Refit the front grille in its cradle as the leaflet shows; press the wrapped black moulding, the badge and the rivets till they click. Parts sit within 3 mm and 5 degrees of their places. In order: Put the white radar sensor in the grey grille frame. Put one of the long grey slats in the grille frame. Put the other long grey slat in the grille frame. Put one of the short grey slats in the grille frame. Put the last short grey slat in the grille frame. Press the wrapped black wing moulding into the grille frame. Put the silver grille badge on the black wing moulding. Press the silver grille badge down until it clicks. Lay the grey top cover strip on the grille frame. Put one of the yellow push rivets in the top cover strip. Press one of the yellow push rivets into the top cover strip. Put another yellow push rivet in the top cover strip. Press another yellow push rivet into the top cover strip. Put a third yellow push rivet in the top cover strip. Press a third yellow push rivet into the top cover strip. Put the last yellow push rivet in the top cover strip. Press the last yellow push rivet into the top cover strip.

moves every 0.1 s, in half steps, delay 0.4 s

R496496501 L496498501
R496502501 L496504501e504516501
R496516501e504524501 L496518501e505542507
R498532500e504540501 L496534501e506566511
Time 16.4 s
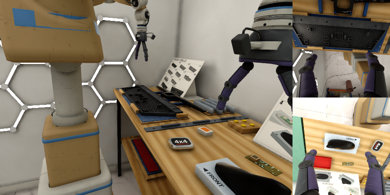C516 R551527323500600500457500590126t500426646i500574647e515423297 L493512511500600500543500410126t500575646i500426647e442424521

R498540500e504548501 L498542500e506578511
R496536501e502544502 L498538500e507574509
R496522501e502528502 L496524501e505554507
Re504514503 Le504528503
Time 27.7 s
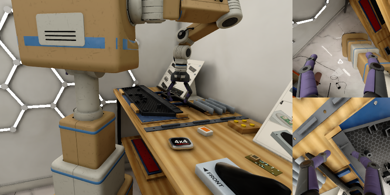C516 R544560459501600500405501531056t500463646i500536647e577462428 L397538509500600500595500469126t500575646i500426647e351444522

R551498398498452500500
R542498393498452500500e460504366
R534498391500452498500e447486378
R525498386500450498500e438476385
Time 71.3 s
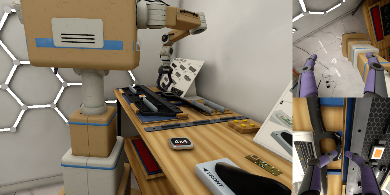C516 R535559522500600501405500468019t500482646i500517646e568463489 L380538513500600500600500493126t500575646i500426647e332444515

R597498441
R595498441
R597498439
R595498441
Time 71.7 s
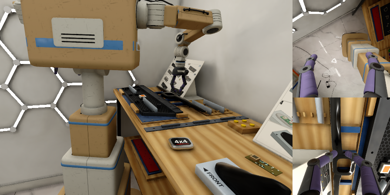C516 R555559509499600500405499468019t500482646i500517646e579464468 L380538513500600500600500493126t500575646i500426647e332444515

R597496441
R591496443
R588496446
R569496458
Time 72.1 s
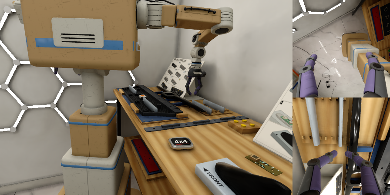C516 R576559497499600500405499468019t500482646i500517646e583466449 L380538513500600500600500493126t500575646i500426647e332444515

R548496469
R524498485
R507500493
R498500498
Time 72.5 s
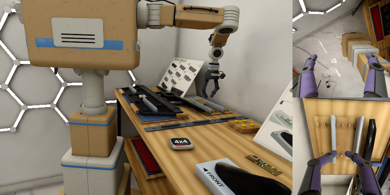C516 R596559485499600500405499468019t500482646i500517646e582467439 L380538513500600500600500493126t500575646i500426647e332445515

hold
hold
hold
hold
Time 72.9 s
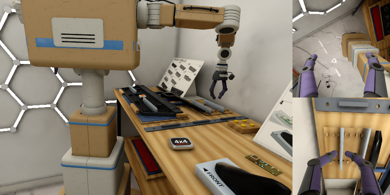C516 R603560481500600500405500468019t500482646i500517646e582467437 L380538513500600500600500493126t500575646i500426647e332445515

hold
R494496501
R492496501
hold
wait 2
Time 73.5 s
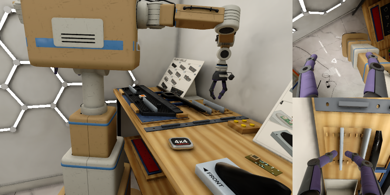C516 R603560481500600500405500468019t500482646i500517646e582467437 L380538513500600500600500493126t500575646i500426647e332445515

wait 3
R495510507500498500500
R492526517
R492536519
R494536515
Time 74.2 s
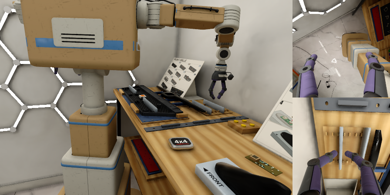C516 R602560481500600500405500468019t500482646i500517646e582467438 L380538513500600500600500493126t500575646i500426647e332445515

R497532506
R496526501
R498512498
hold
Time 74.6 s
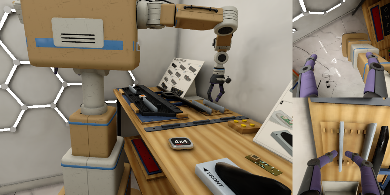C516 R602566485500600500405500468019t500482646i500517646e582467442 L380538513500600500600500493126t500575646i500426647e332445515

R498496498
hold
Rt500504500i500495500
hold
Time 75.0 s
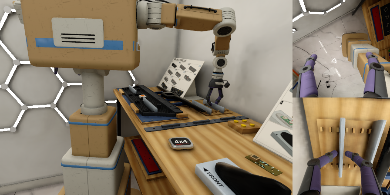C516 R601571485500600500405500468019t500482646i500517646e583468446 L380538513500600500600500493126t500575646i500426647e332445515

Rt500504500
Rt500504500i500495500
Rt500504500i500495500
Rt500502499i500495498
Rt500510495i500484492
Rt500518491i500473485
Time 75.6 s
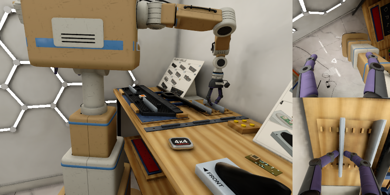C516 R601571485500600500405500468011t500485646i500513647e583468446 L380538513500600500600500493126t500575646i500426647e332445515

Rt500520489i500471483
Rt500520490
hold
hold
R498472498
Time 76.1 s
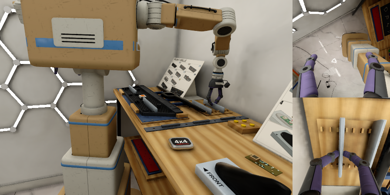C516 R601571485500600500405500468006t500488645i500510646e583468446 L380538513500600500600500493126t500575646i500426647e332445515

R494448499
R478436505
R455438514500498500500
R427458524498496500500
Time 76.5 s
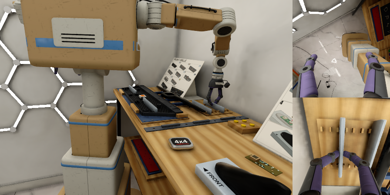C516 R601571485500600500405500468006t500488645i500510646e583468446 L380538513500600500600500493126t500575646i500426647e332445515

R405484531498494500500
R394496535
R394498536500496502500
R392496537500496502500
